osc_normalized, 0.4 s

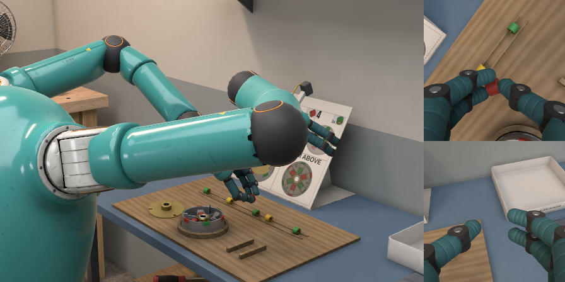R 571 -298 285, 80 -16 -57, -19 -98 1, 27, tips 0 -23 146, 12 21 146, -12 22 146. L 565 -78 104, 59 -22 -78, -72 -58 -38, 5, tips 0 12 145, 12 -7 146, -12 -13 148. Base. Camera -402 -1140 674, 60 75 -29, 78 -62 0

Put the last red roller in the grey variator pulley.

[0.000, 0.000, 0.000, 0.000, 0.000, 0.000, 0.57, 0.000, 0.000, 0.000, 0.000, 0.000, 0.000, 0.000, 0.000, 0.000, -0.262, 0.188, -0.013, 0.102, 0.192, -0.377, 1.00, 0.000, 0.000, 0.000, 0.000, 0.000, 0.000, 0.000, 0.000, 0.000, 0.000, 0.000, 0.000]
